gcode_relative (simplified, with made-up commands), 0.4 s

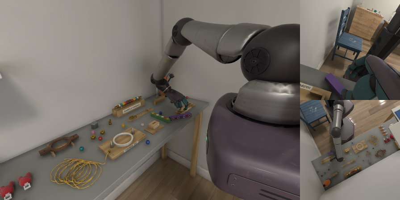R 361 -430 78, -20 -28 -94, -94 34 10, 35, tips 15 22 124, 24 72 126, 7 72 125, -10 40 66, -21 39 59. Base. Camera 139 349 468, 46 -80 -39, -88 -48 -5

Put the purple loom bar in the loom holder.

G91 G1 X0.8 Y-0.9 Z-7.0 A10.9 B-7.8 C-9.3 S38.2
